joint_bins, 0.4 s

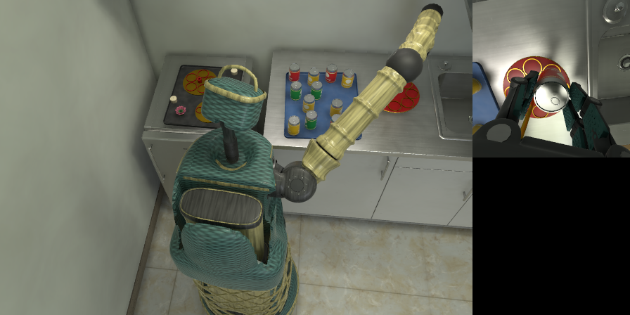R joints 132 35 3 59 -27 -70 5, 855 -653 190, 0 0 -100, -35 -94 0, 51. Torso joints 654. Base. Camera -691 -262 1602, 52 18 -83, 21 -98 -8

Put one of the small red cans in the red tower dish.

117 131 127 134 129 145 127 95 128 128 128 128
